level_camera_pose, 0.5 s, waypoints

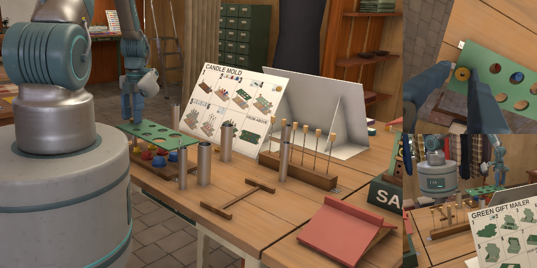R -212 404 1282, 0 100 -1, 77 -1 -63, 40. Base. Camera 522, 1 33 94, 100 -3 0
R447601570500600499577499437040 B500500500

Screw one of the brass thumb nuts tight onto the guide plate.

R447601570500600499577499436000
